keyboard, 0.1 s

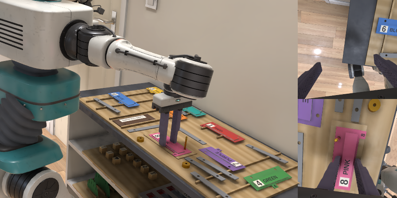R 127 573 1154, 2 100 1, -80 3 -60, 35. L -233 446 1586, 0 100 0, 79 0 -61, 128. Base. Camera 1399, 4 35 94, 99 -11 0

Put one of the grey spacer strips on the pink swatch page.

R> r3 z7
